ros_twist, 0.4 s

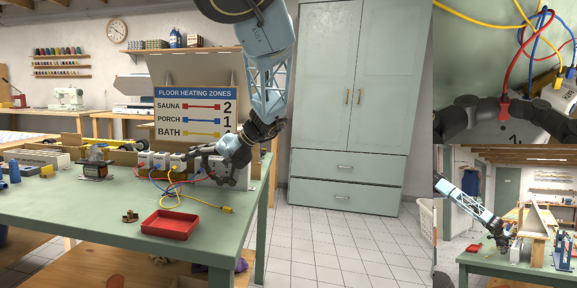R 881 50 63, -2 69 -72, -21 70 68, 6, tips 0 -17 157, 30 95 176, 0 13 159, -30 106 171. Camera 189 -426 334, 82 54 -20, 55 -84 1

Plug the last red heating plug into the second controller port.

twist: {linear: {x: 0.010, y: 0.007, z: 0.002}, angular: {x: 0.00, y: 0.00, z: 0.00}}
gripper: {position: 0.000}
thumb: {thumb_x: 0.000, thumb_y: 0.000, thumb_z: 0.000}
index: {index_x: 0.000, index_y: 0.000, index_z: 0.000}
middle: {middle_x: 0.000, middle_y: 0.000, middle_z: 0.000}
ring: {ring_x: 0.000, ring_y: 0.000, ring_z: 0.000}
